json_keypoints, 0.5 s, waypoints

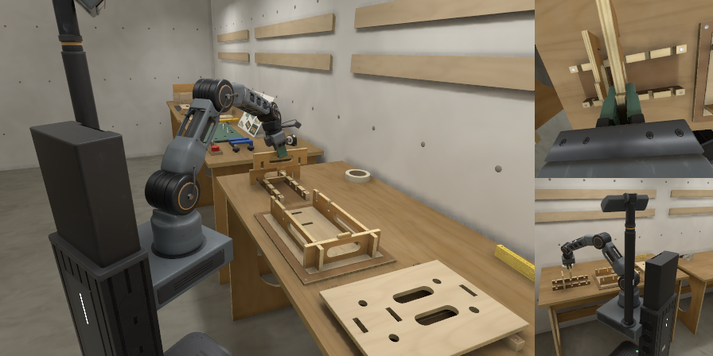R 634 45 161, 29 -17 -94, -52 -85 0, 12. Base. Camera -435 -729 563, 73 58 -36, 62 -78 0
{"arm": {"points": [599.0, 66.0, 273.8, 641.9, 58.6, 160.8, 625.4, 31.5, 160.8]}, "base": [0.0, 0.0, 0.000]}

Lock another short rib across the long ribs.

{"arm": {"points": [600.3, 65.2, 293.5, 638.8, 53.7, 180.0, 628.3, 36.7, 180.0]}, "base": [0.3, 0.0, 0.000]}
